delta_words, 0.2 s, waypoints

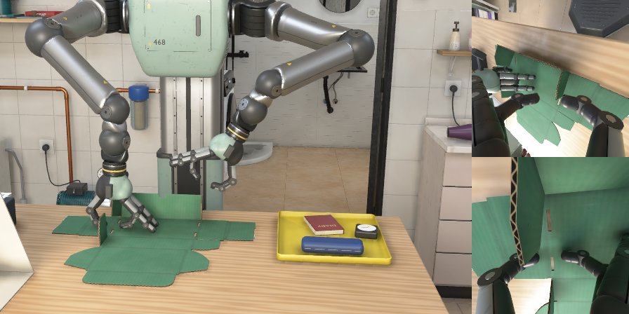R -310 592 1538, -5 100 1, 100 5 -7, 31, tips 0 -25 129, 23 104 128, 0 23 129, -23 107 125. L -78 487 1594, -53 85 -4, 85 53 6, 31, tips 0 25 129, 23 -102 130, 0 -24 131, -23 -101 130. Base. Camera 595, 0 25 97, 100 -1 0

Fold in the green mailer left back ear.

R left 1 down 13 away 1 tipleft 3 open 18t500500500i500486511m500518509r500498502 L right 20 down 8 near 44 cw 2 tipright 5 open 1t500500500i500500501m500500500r500498499 B500500500
